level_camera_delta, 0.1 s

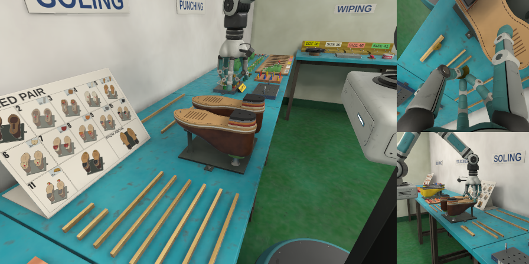R 124 221 813, 0 100 0, -87 0 50, 11, tips 0 -12 146, 96 -31 142, 8 11 146, -9 13 145, -90 -29 145. Base. Camera 1209, 0 48 88, 100 1 0

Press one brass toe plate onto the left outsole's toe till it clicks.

R454499474500496500489t500503498i503499498m498497498r502497498l499500499 B500500500
